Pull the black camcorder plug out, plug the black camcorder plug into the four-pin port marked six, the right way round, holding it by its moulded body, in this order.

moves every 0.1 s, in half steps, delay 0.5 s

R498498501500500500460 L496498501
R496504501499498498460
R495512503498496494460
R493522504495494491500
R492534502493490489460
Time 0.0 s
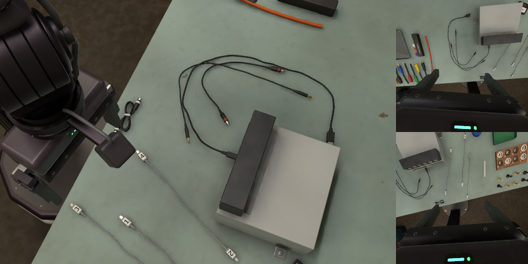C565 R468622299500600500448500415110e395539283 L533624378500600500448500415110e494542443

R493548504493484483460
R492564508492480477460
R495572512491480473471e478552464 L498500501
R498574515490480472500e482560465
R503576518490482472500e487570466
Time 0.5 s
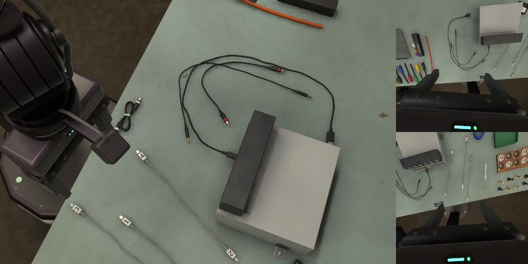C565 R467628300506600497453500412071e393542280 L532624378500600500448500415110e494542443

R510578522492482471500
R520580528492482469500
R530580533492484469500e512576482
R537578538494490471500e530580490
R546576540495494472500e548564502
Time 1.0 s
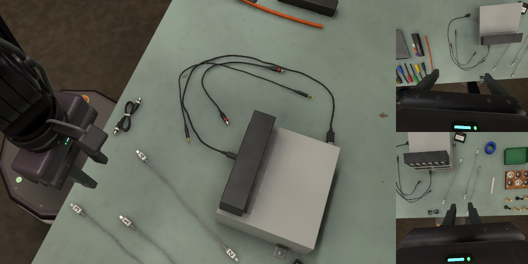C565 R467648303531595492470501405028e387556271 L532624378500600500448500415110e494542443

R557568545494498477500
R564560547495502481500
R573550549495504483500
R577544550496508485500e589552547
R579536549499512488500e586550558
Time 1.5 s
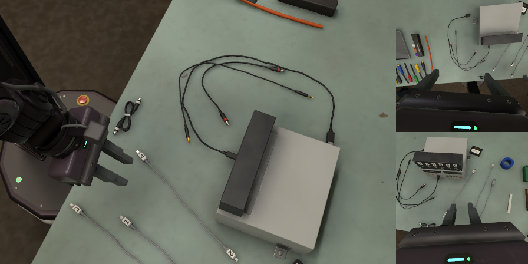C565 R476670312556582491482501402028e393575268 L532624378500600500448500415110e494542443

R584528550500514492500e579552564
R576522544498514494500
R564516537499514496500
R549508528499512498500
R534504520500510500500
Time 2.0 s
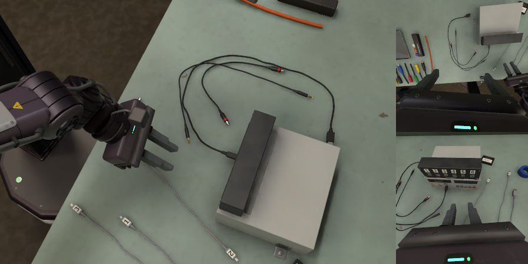C565 R497684325566573483475500403028e416590279 L533624378500600500448500415110e494542443

R522502513500506500500e521514532
R512500507e513504519
R505498503499502498500e506502509
Re505498505
hold
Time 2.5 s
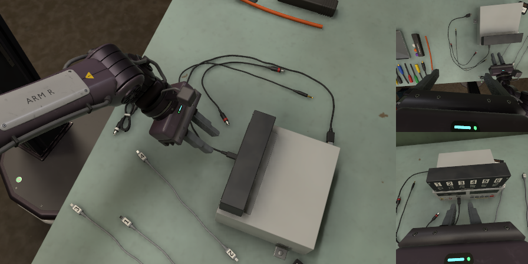C565 R513689334566571474464500407028e428602293 L533624379500600500448500415110e494542443

hold
hold
hold
hold
R496496499
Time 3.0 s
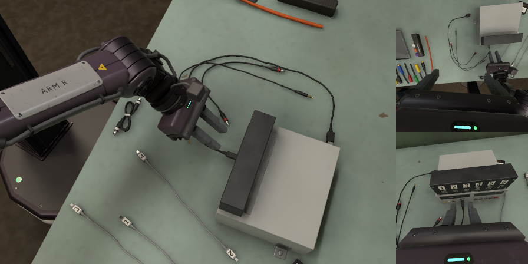C565 R516689335566571473462500407028e430602296 L533624379500600500448500415110e494542443

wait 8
R501510498
R509524494
R514540492
R518550491500498500500
R518548491
R514542492
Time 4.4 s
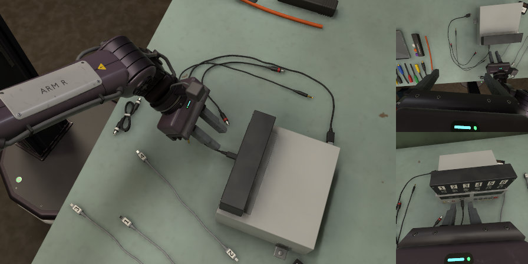C565 R516690335566571473462500407028e430603296 L533624379500600500448500415110e494542443

R509530495e511512524
R503520497
R501510498
R499506498
hold
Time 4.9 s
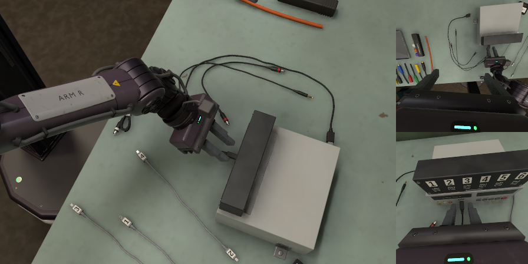C565 R521703332566571473463500407028e432608301 L533624379500600500448500415110e494542443

hold
R498498501500500500472
hold
hold
hold
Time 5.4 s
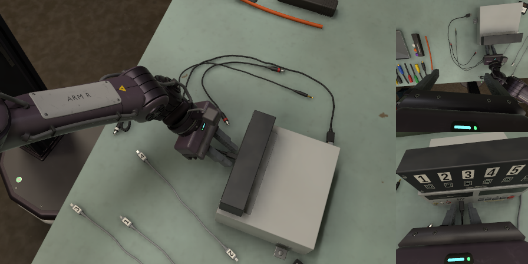C565 R522706332566571474463500407028e433609304 L533624379500600500448500415110e494542443

hold
hold
hold
hold
hold
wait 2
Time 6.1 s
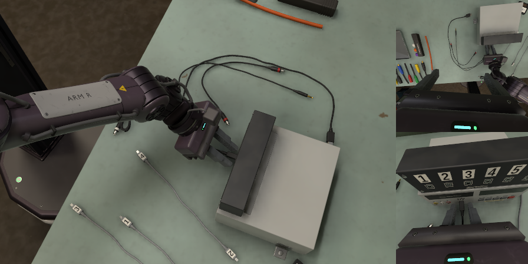C565 R522706332566571474463500407015e433609304 L533624379500600500448500415110e494542443

hold
R492498500
R486498502
R479498506
R473498507
R473498507
R483498505
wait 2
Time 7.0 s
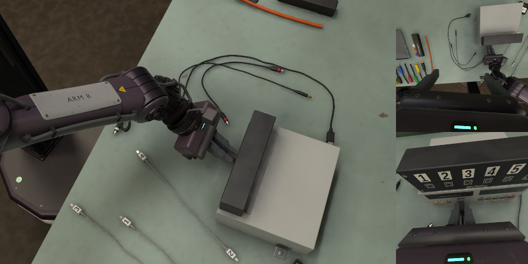C565 R522706332566570474463500407010e433609303 L533624379500600500448500415110e494542443

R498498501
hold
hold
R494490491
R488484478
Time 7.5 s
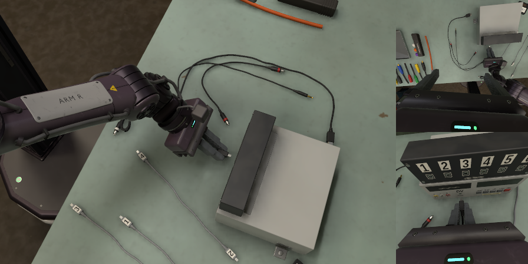C565 R518706334566571473463500407010e432609302 L533624379500600500448500415110e494542443

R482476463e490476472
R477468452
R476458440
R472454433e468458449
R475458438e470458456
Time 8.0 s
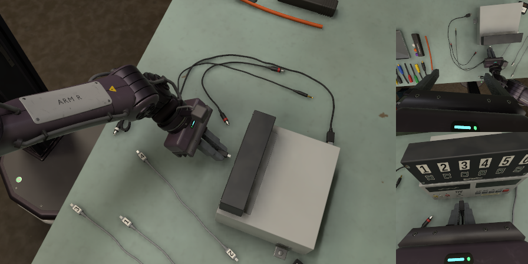C565 R517705332566571474463500407011e431609301 L533624379500600500448500415110e494542443

R482464449
R490474461
R495484472
R500490484
R502494491
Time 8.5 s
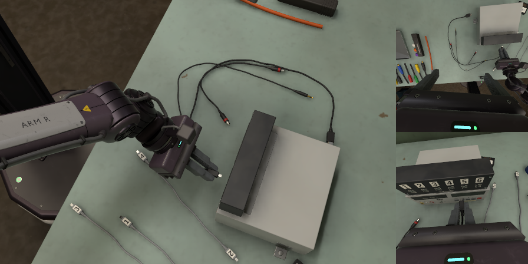C565 R510694316566571474463500407010e423597286 L533624378500600500448500415110e494542443

hold
hold
hold
hold
hold
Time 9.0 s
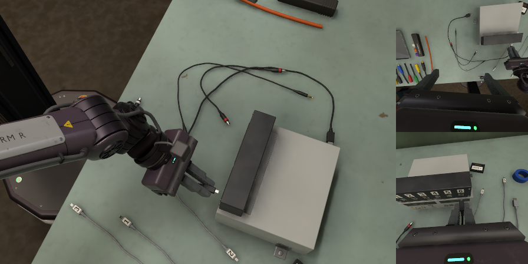C565 R510690309566571474463500407010e419593282 L533624378500600500448500415110e494542443

hold
R497500503
hold
R498498501
hold
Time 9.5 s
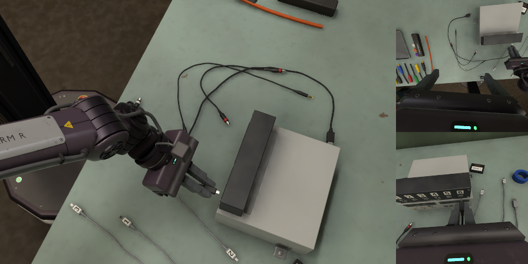C565 R510690309566571474463500407010e419593282 L533624378500600500448500415110e494542443

hold
R501498498
R505498497
R508498498
R507498496
R505498497
R507498496
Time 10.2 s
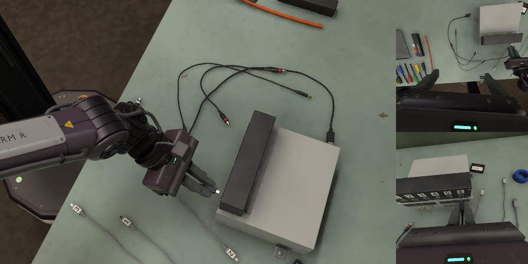C565 R510690309566571474463500407010e419593282 L533624379500600500448500415110e494542443

R509498495e510498508
R511498495
R515498494
R516498491
hold
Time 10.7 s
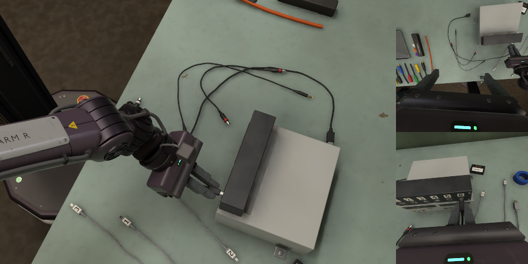C565 R512690308566571474463500407010e420594283 L532624379500600500448500415110e494542443

R513498494
hold
R509498495
R507498496
R503498497
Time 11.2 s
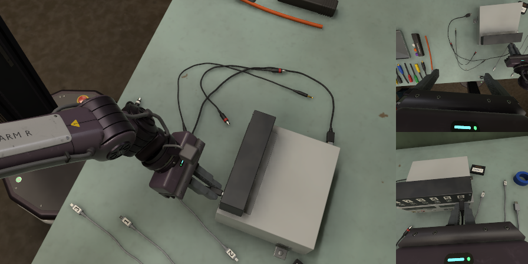C565 R513690308565571474463500407010e421594283 L532624379500600500448500415110e494542442

R498498501
R496498501 L498498501
R494498502
hold
hold
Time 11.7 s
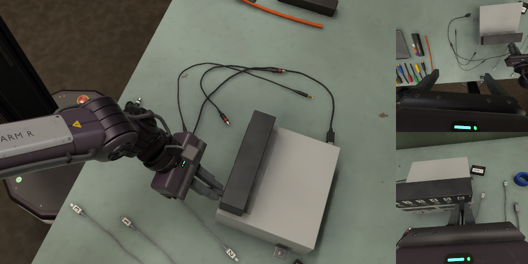C565 R513690307565571474463500407010e421594283 L532624379500600500448500415110e494542442

R494498502500500500518
hold
hold
hold
R494498502
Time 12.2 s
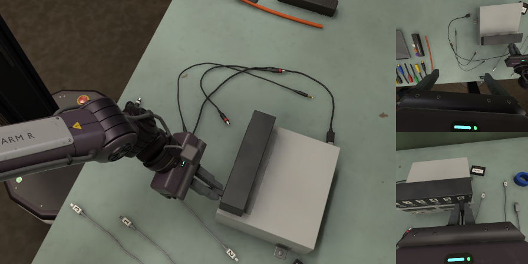C565 R513690307566571474463500407010e421594283 L533624378500600500448500415110e494542443

hold
hold
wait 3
R498494501
R492486502
R485472504
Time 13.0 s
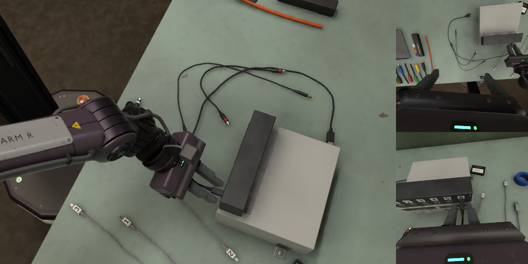C565 R513690308566571474463500407028e420594283 L533624379500600500448500415110e494542443

R477458508e489480490
R468446513e486470485
R460436515e479468483
R460438515
R466452513
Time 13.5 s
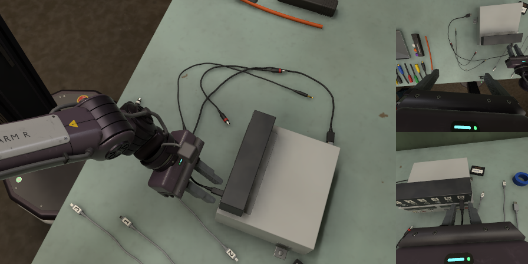C565 R511687308566571474463500407028e419592281 L533624378500600500448500415110e494542443

R475466509
R483478505
R490488503
hold
R498498501
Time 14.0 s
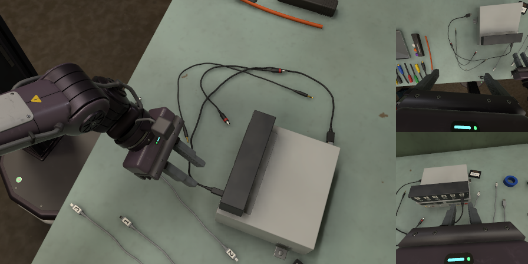C565 R502672312566571474463500407028e413585276 L533624379500600500448500415110e494542443

hold
hold
hold
hold
hold
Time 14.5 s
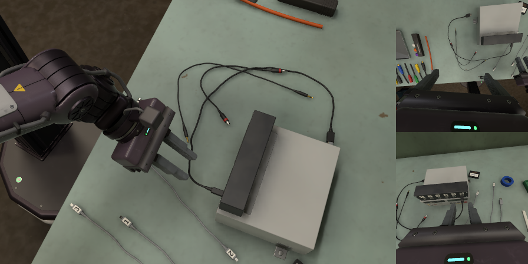C565 R500669313566571474463500407028e411584276 L533624378500600500448500415110e494542443

hold
hold
hold
hold
hold
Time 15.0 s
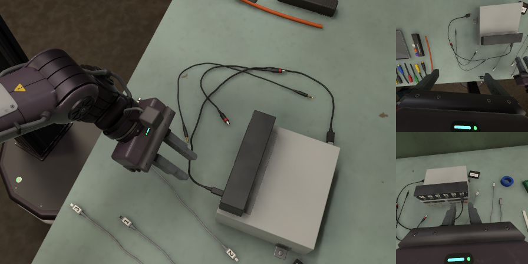C565 R500669313566571474463500407028e411584276 L533624378500600500448500415110e494542443

hold
hold
hold
hold
hold
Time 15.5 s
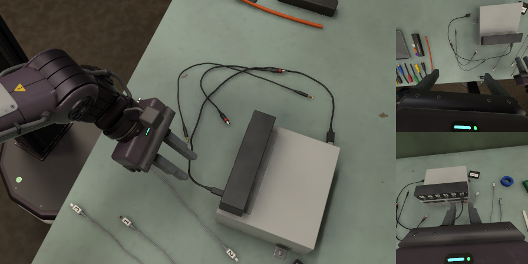C565 R500669313566571474463500407028e411584276 L533624378500600500448500415110e494542443

done
